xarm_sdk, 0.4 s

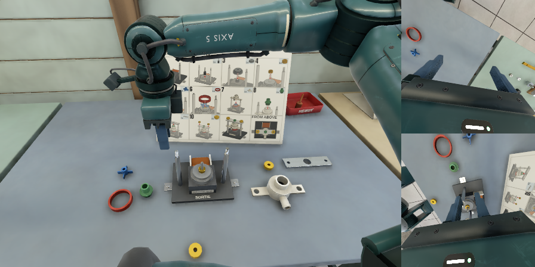R 444 -32 962, -1 0 -100, 98 -20 -1, 30. L 401 348 1014, 0 0 -100, 0 100 0, 110. Base. Head -16 42. Camera 110 -22 1265, 72 -20 -67, -27 -96 0
right.set_servo_cartesian([443.7, -32.3, 961.5, -179.5, -0.1, 78.3])
right.set_gripper_position(229)
left.set_servo_cartesian([401.5, 348.0, 1014.1, 180.0, 0.0, -180.0])
left.set_gripper_position(850)
base.move(0.0, 0.0, 0.0)
head.move(-15.7, 41.8)

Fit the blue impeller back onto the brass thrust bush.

right.set_servo_cartesian([479.6, 40.3, 912.4, -179.7, -0.3, 78.3])
left.set_servo_cartesian([401.5, 347.9, 1014.2, 180.0, 0.0, -180.0])
base.move(0.0, -0.1, 0.0)
